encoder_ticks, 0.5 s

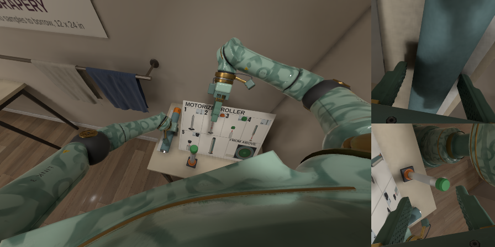R joints 56 51 -57 106 155 -129 42, 321 -206 321, -51 34 -79, -68 40 61, 60. L joints 58 -5 -108 45 -132 46 -151, 486 -49 28, 29 -21 -93, 49 87 -4, 68. Torso joints 528. Base. Head -17 57. Camera 87 -21 702, 52 -16 -84, -29 -96 0
2686,2629,1397,3259,3811,584,2531,60,2712,1993,814,2565,550,2566,331,68,528,0,0,2048,1854,2700

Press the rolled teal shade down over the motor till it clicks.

2685,2629,1397,3259,3811,584,2531,60,2712,1993,814,2564,550,2566,331,29,528,0,0,2048,1853,2699
